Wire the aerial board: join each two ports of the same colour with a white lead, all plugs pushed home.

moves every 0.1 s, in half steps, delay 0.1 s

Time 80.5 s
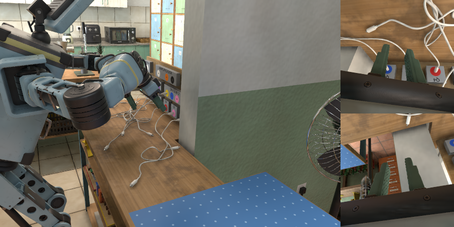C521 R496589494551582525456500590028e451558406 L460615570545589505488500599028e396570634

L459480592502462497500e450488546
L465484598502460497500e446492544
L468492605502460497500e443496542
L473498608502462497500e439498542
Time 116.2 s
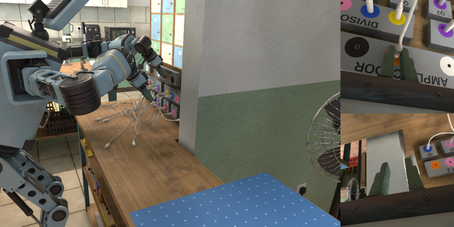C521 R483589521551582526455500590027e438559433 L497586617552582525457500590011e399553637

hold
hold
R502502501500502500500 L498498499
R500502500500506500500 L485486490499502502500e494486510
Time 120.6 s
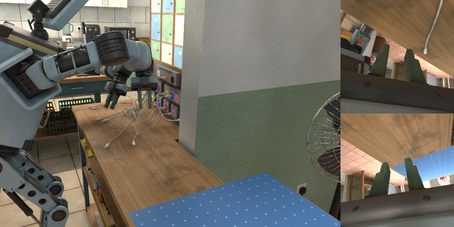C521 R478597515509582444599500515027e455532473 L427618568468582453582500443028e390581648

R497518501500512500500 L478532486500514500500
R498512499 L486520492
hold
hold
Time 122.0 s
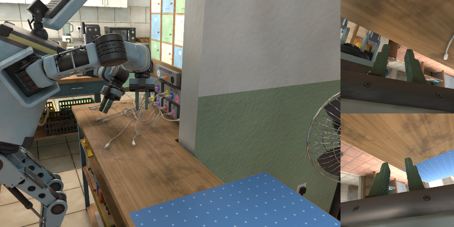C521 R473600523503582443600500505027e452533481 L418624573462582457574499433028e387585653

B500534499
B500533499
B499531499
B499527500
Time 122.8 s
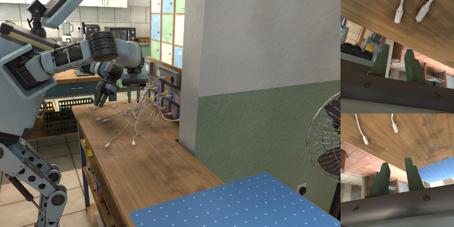C521 R462600544503582443600500505027e441533503 L407624594462582457574499433028e376585675

hold
hold
hold
hold
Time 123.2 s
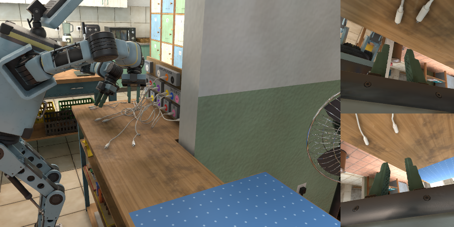C521 R462600544503582443600500505027e440533504 L407624594462582457574499433028e376585675

hold
hold
R508520505
R513540510
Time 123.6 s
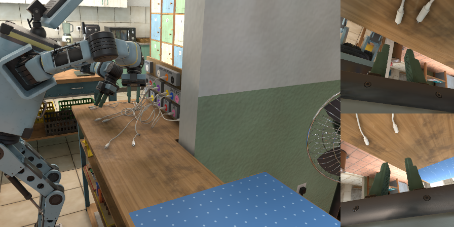C521 R462600544503582443600500505027e440533504 L407624594462582457574499433028e376585675

R498542503
R478534493
R468530487500498500500
R465530488e494482501
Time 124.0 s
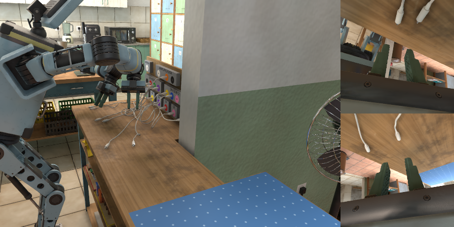C521 R460609544503582443600500505027e442537505 L407624594462582457574499433028e376585675

R475534491e489450526
R493544500e496466537
R513546510e505498534
R532530517e511524524
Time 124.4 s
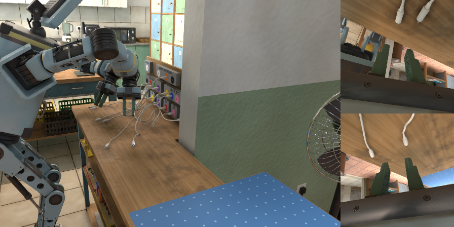C521 R457617543503582443600500506027e441532509 L407624594462582457574499433028e376584675

R538510519e510526514
R522502509e505514503
Re501504498
hold
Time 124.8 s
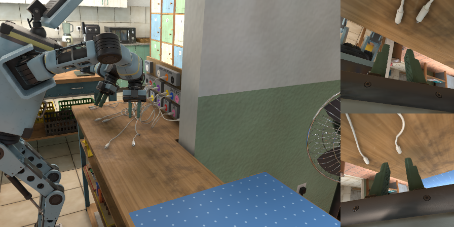C521 R462620546503582443600500506027e443536513 L407624594462582457574499433028e376584675

hold
R502504482500498500500e500510474 L485508493
R503512462500494500500e500526451 L470518488
R502522440500492500500e497536430 L454532483
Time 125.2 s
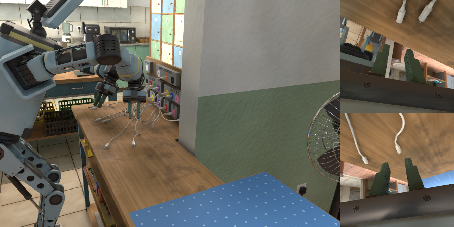C521 R462621543504582443600500507027e443537511 L405625593462582457574499433028e376585676

R504530429500492500500e492538422 L453540485
R504540429500492500500e489546427 L488540500500502500500e490516505
R503548438500492500500e488554436 L528534520e499512494
R504546460e492548460 L543520525e504504490
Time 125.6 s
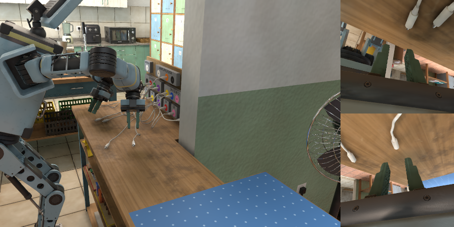C521 R463628529507582444599500513027e441546495 L400633592462582458574499432028e373590677

R501540479498498499500e498532485 L536510518
R499524494 L521502511
hold
hold
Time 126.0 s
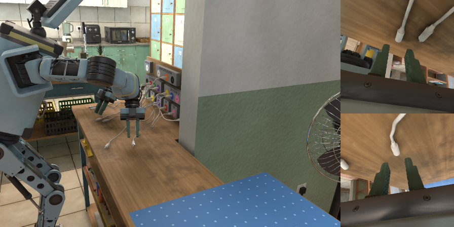C521 R463635525509582443599500515027e440554490 L406635596461582458573499432028e374590675

hold
R503514499504502500500 L500518500
R504530498509504501500e497522489 L500534500
R502534497506504501500e497532489 L499536497
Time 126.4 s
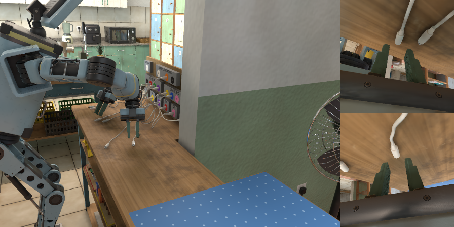C521 R464637525508583445599500514027e440554490 L406637596462582458574499432028e374591675

R501528498e499526494 L501530498
R500520500 L500520500
R499514502 L499514502
hold
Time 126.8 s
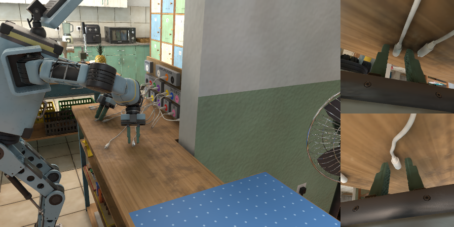C521 R464643525507584446599500513027e440559489 L406643595462582458573499432028e373594674

hold
R500500500500500500472 L500500500500500500472
hold
hold
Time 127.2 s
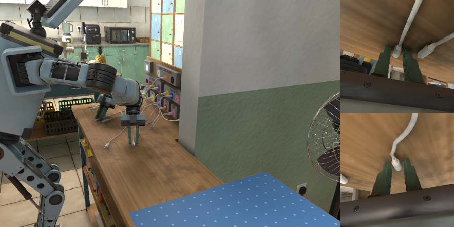C521 R464643525507584446599500513015e440560489 L406643596462582458573499432016e373594674

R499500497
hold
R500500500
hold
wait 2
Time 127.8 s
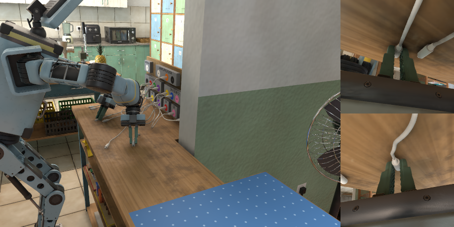C521 R464643525507584446599500513011e440560489 L406643596462582458574499432011e373594674

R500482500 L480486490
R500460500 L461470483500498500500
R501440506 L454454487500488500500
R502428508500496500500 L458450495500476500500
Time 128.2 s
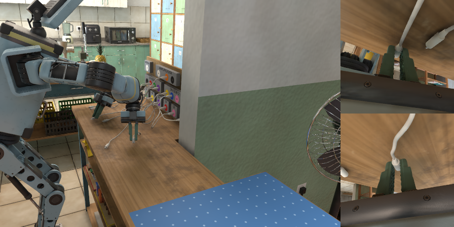C521 R464637525507584447599500513012e440558488 L401639593463582457575499434011e372594676

R504422512498488499500e494464494 L473458502500468500500e475484543
R508424514498482499500e495462497 L489470507499466502500
R509432515497478501500e495468497 L498476511499464502500
R509438515497474501500e497472498 L500480514499462502500
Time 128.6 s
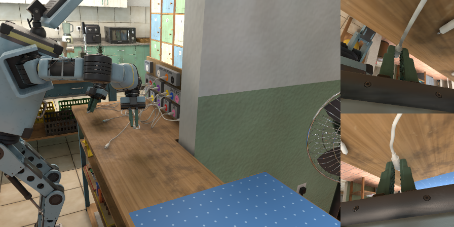C521 R465621528513584447597499523011e438551486 L396631594474582449588499453011e367591685

R508442517498472499500 L506480518500462500500
R507446519498472499500 L506482520500462500500
R511444521498474499500 L511478524500464500500
R511450521497474501500 L514482527500464500500
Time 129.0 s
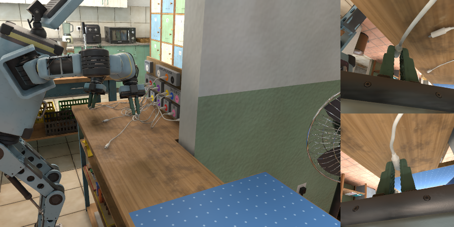C521 R467608531524583450591499542011e437545485 L397626598489582444598499481011e361590692

R512452522498472499500 L517482529500462500500
R513454525498472499500e495472504 L519482531500462500500
R512458526498474499500 L519484533500464500500
R512460526498472499500 L522484537500462500500
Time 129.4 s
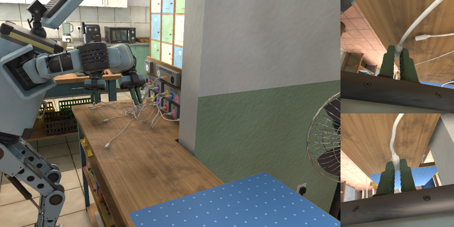C521 R470598536534582455580500560011e436541486 L401622604505582443600500509011e354588698

R514464527501472498500 L523486538500462500500
R514468527501472498500 L525484539500464500500e476484520
R514472530498472499500 L527484540500462500500e477482518
R513476532498472499500 L528486541500462500500
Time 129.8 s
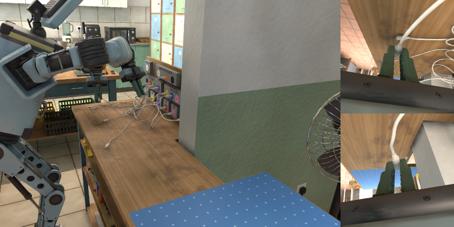C521 R472590542544582463565500576011e436537487 L406619613521582447593500536011e348585703

R514480530499474497500 L529488544500462500500
R514484530499474497500 L529488544500462500500
R513488532500472500500 L531488545501462498500
R515490533500472500500 L531488548501464498500
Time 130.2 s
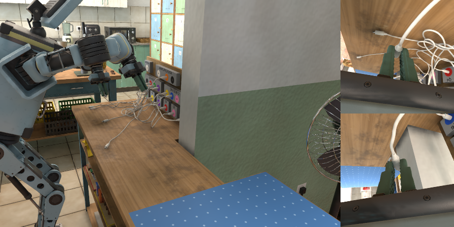C521 R475586549551581472549500587011e436535488 L412616622535582455579500562011e344583706

R516494531499472497500 L533488549500464500500
R515500533499472497500 L533488549500462500500
R517504534501474498500 L531490548500462500500
R518506532501474498500 L534490547500462500500
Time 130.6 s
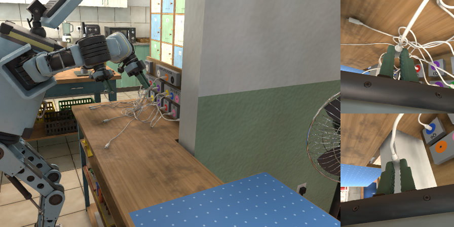C521 R479585557557580483529500596011e436535489 L419614633547582467558500581011e342581707

R518508532499472497500e501498503 L535490550500462500500
R516512531498472499500 L534490547500462500500
R515514533501472498500 L531490548500462500500e510488499
R517518534501472498500 L532492546500462500500
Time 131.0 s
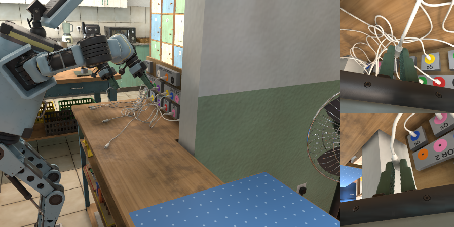C521 R482587564560580494509500600011e437535490 L427611643554582481533500594011e342581707

R519522531501472498500 L532494546500464500500
R519522531501474498500 L535492546500464500500
R517526529501474498500 L533492545500462500500
R519526531499472497500 L532494543500462500500
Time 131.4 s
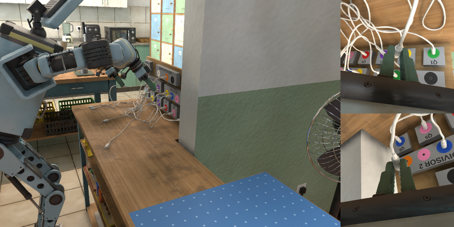C521 R486592571561579507488500599011e438539491 L434610654557582496505501600011e345579706

R520528529501472498500 L532496543500462500500
R519528531501472498500 L532496543500462500500
R523532531501472498500e507512511 L531496541500462500500
R528536534501474498500 L535496543500464500500
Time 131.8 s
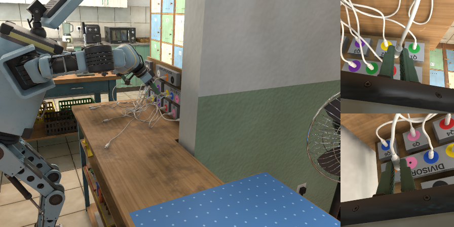C521 R490598577559578520468500595011e439543492 L441609663556582513477501597011e350579704

R536540537501480498500 L548496551500468500500
R545542538500488500500 L560500559500474500500e534488479
R544530532 L558500550501486498500
R533516523 L547502534
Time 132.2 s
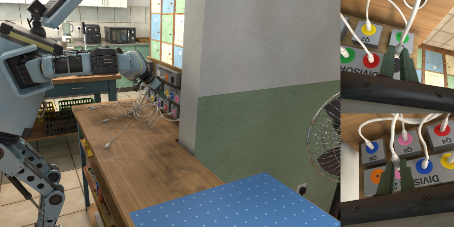C521 R499607585556578528456500590011e442546498 L453608674551582525456501590011e357577699

R517506511 L525502516
hold
L500500500
hold
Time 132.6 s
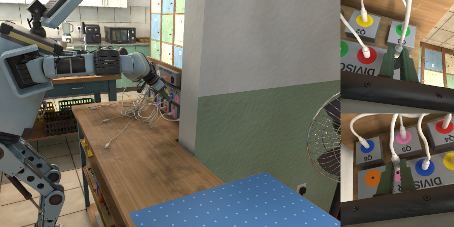C521 R502608587556578528456500590011e444548502 L457609677552582525456501590011e360576697

L502500501499500502500
R504500500496500507500 L507500507499502502500
R510498499493498515500 L516500512499504502500
R512498500490498520500 L519500514
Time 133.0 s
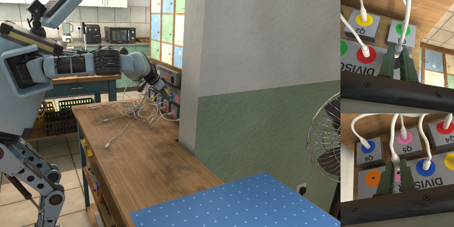C521 R503608587553580526456500590011e444548502 L458609679551582524456501590011e360576697

R512498500490498520500 L517500511499500502500
R510498499490498520500e504494531 L515500507
R510498499491498518500e503492530 L513500506
R512498503495498511500 L515500507
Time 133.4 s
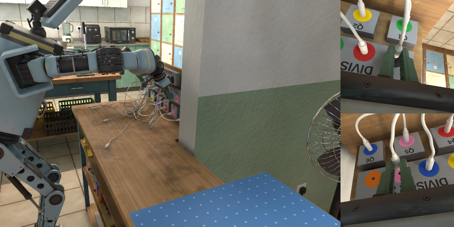C521 R505608587540589521454500589011e445547508 L462609681551583523457501590011e363576695

R513500506498500503500 L516500508
R512500507 L518498509
R511502505 L521498511
R511502505 L524498510
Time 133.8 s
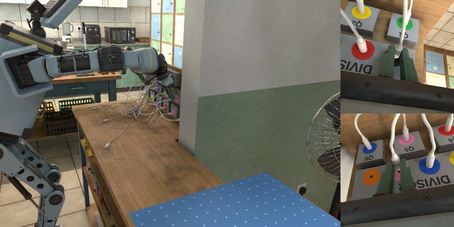C521 R507608588537591520454500589011e445547513 L464609682549584523457501590011e365575693

R511502505 L526498511
R510502506
R511504505
R511506505 L508500503
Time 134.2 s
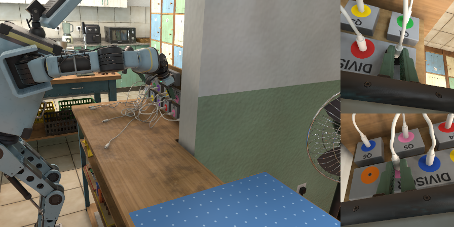C521 R509607589537591520454500589011e445547515 L465609682548585523457500590011e366575692

L497500498
R511502502 L493500496
hold
hold
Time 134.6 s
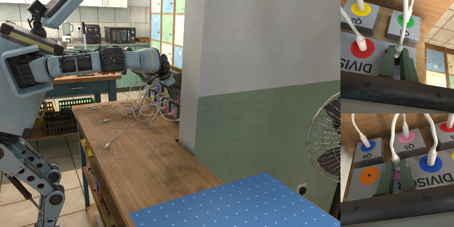C521 R510608589536591519454500589011e446548515 L465609682551583524457501590011e365576694

R504498500
R504498500501500498514
hold
hold
hold
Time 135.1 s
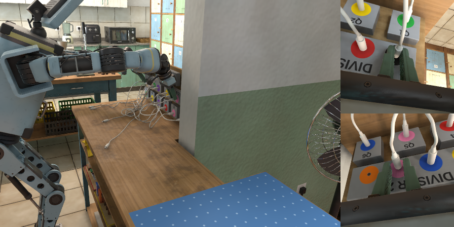C521 R510608589536591520454499589025e446548516 L465609682551583524457501590011e364576694

R497500498501500498500
R488502493504502490500
R477504488507502481500
R470506484511502479500
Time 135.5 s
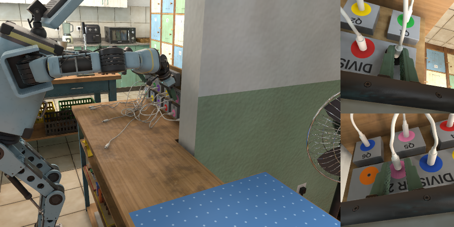C521 R509609589539590520454500589025e445548513 L465609682551582524457501590011e364576694

R469506485510502480500
R481502493507502488500
hold
R498500499
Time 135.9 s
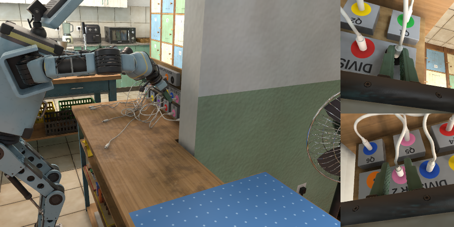C521 R504610586551582526456500590025e444547504 L465609682551582524457501590011e364576694

hold
R498500499500500500494
R498504499
R498508499
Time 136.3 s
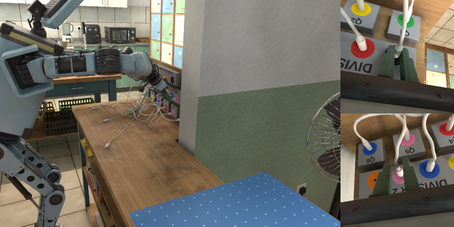C521 R504610586551582526456499590019e444547503 L465609682551582524457501590011e364576694

R498508499
Re500492504
hold
R499496502501502498500
